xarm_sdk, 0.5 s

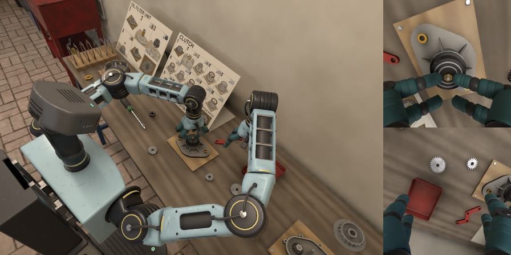R 483 -302 181, 0 0 -100, -22 97 0, 112, tips 19 -66 131, 19 66 131, -19 66 131, -19 -66 131. L 469 -74 63, 0 0 -100, -87 50 0, 13, tips 19 15 109, 19 -14 109, -19 -14 109, -19 14 109. Base. Camera -21 -451 850, 51 40 -76, 66 -75 5
right.set_servo_cartesian([483.2, -302.5, 180.7, 180.0, 0.1, -167.1])
right.set_gripper_position(850)
right.move_thumb(18.6, -65.9, 131.1)
right.move_index(18.6, 65.8, 131.2)
right.move_middle(-18.6, 65.9, 131.1)
right.move_ring(-18.6, -65.8, 131.2)
left.set_servo_cartesian([469.1, -73.9, 63.0, 179.8, 0.0, -119.7])
left.set_gripper_position(98)
left.move_thumb(18.6, 14.6, 108.7)
left.move_index(18.6, -14.4, 109.2)
left.move_middle(-18.6, -14.1, 108.8)
left.move_ring(-18.6, 14.5, 108.8)
base.move(0.0, 0.0, 0.0)

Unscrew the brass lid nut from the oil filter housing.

right.set_servo_cartesian([483.2, -302.4, 180.5, 180.0, 0.1, -167.1])
right.move_thumb(18.6, -65.8, 131.2)
right.move_index(18.6, 65.7, 131.2)
right.move_middle(-18.6, 65.7, 131.2)
right.move_ring(-18.6, -65.7, 131.2)
left.set_servo_cartesian([470.4, -74.9, 63.3, 179.8, 0.1, -125.0])
left.set_gripper_position(30)
left.move_thumb(18.6, 9.6, 108.7)
left.move_index(18.6, -9.4, 109.2)
left.move_middle(-18.6, -9.1, 108.8)
left.move_ring(-18.6, 9.5, 108.8)
base.move(0.2, 0.1, 0.0)
